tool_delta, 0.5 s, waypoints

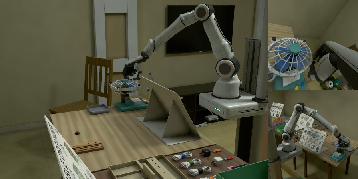R -27 456 1954, -9 99 -7, -93 -6 37, 12, tips 24 43 155, 25 90 157, 9 62 105, -14 57 93, -30 55 84. Base. Camera 631, 0 26 97, 100 1 0

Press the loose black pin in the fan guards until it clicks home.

R500500500500500500489t500506500i501489500m500500500r500500500l500500500 B500500500
